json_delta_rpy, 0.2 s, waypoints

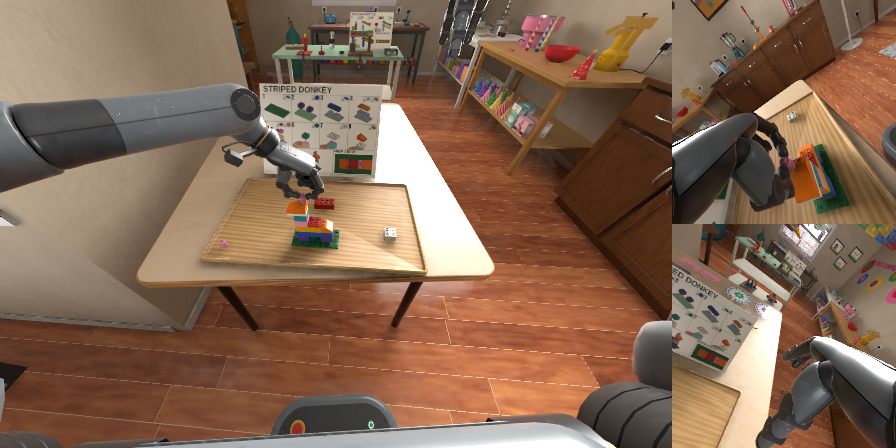R 643 -242 1152, 0 0 -100, 95 -30 0, 96, tips 17 -13 122, 29 106 123, 6 107 125, -18 107 121. L 549 53 873, -3 -3 -100, -7 100 -3, 3, tips 17 -31 107, 25 -57 108, 6 -45 63, -14 -43 56. Base. Camera 129 -4 1224, 68 -3 -73, -5 -100 0

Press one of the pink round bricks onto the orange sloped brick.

{"right": {"position": {"x": 0.5, "y": -0.5, "z": -0.9}, "rotation": {"roll": -0.1, "pitch": 0.0, "yaw": 0.2}, "thumb": {"thumb_x": 0.0, "thumb_y": 0.1, "thumb_z": 0.0}}, "left": {"position": {"x": 0.0, "y": 0.0, "z": -2.0}, "rotation": {"roll": 0.2, "pitch": 0.2, "yaw": 0.0}, "grip": 0.00, "thumb": {"thumb_x": 2.6, "thumb_y": -7.1, "thumb_z": -2.0}, "index": {"index_x": -0.4, "index_y": 6.0, "index_z": -2.8}, "middle": {"middle_x": 0.0, "middle_y": 0.5, "middle_z": 0.6}, "ring": {"ring_x": 0.1, "ring_y": 0.0, "ring_z": -0.1}}, "base": {"forward": 0.8, "left": 0.0, "turn_left": 0.0}}
